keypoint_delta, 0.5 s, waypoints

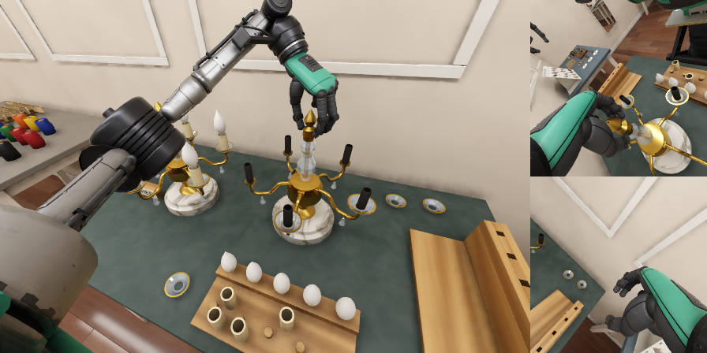R 487 54 221, 1 100 1, 19 -1 98, 41, tips 15 19 124, 23 75 125, 6 75 125, -10 40 66, -22 39 60. L 82 214 413, 2 100 0, -70 2 71, 29, tips 15 -25 124, 24 -69 125, 6 -69 126, -10 -41 60, -22 -41 54. Base. Head 23 32. Camera 520, -4 64 77, 100 6 0

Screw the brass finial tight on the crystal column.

R500500500500500495502500504t500500500i500500500r500500500l500500500 L502501501476498462515500535t500500500i500500500m501500499r500501506l500501504 B500500500
